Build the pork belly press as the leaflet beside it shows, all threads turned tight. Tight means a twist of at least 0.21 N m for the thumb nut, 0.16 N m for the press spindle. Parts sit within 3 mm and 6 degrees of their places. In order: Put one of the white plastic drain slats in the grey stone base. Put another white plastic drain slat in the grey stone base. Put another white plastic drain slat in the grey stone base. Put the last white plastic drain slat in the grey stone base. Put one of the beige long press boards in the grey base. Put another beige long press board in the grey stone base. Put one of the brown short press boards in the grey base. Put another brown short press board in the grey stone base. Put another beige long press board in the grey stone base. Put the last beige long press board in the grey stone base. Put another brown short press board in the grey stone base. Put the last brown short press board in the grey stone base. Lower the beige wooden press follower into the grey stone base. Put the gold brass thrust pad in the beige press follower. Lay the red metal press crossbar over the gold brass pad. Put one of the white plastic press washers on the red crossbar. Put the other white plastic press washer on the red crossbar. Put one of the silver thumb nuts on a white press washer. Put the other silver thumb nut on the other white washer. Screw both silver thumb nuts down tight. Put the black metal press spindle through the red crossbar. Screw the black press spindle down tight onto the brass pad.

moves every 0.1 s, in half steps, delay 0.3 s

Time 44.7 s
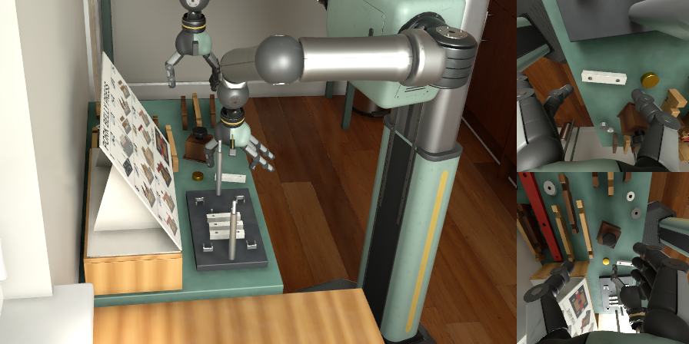C533 R471714682500600500599500516089t500446645i523552647m500552646r477552646e489623749 L498757652503598521400502505089t500554645i523397629m500447647r477397629e519648577

L503510499t500497500m500509500
L503502499m500504500
Lt500499500m500504500
Lt500499500m500504500
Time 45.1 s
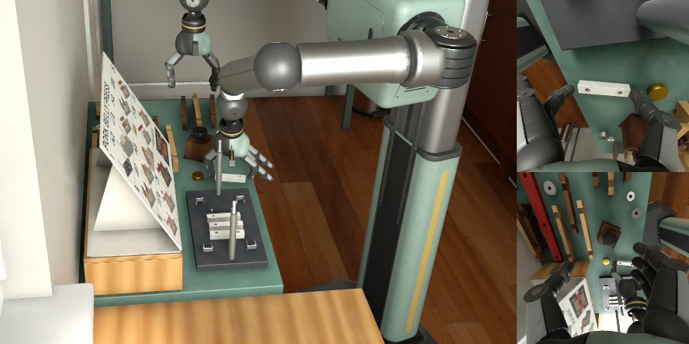C533 R471714682500600500599500515089t500446645i523552647m500552646r477552646e489623749 L498763652504598521400503505080t500550645i523397629m500452647r477397629e519652578

Lt500494500i500503502m500512499r500503502
Lt500488500i500506505m500519498r500506505
Li500506505m500519498r500506505
Lt500484499i500506505m500521497r500506505
R503494499 L503496499i500506505r500506505
R503482499 L503480499t500484499i500507505r500507505
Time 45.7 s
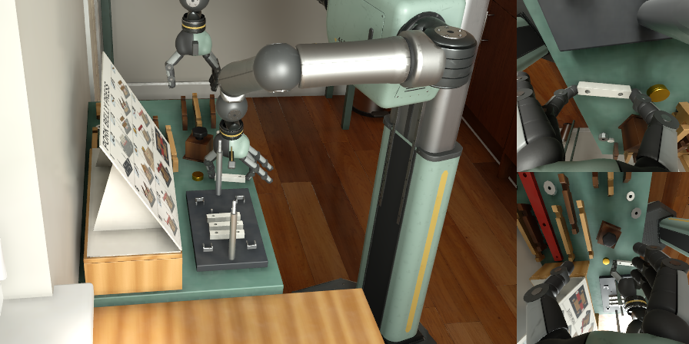C533 R471714682500600500599500516089t500446645i523552647m500552646r477552646e489623749 L498763652504598521400502505075t500549645i523401632m500457647r477401632e519652578

R504472502 L505462498i500507505m500521497r500507505
R504482509 L514444491
R505500516t500502500i500498500m500498500r500497500 L526434482i500504502r500504502
R504522531t500505500i500495500m500494500r500494500 L540434467500498500500
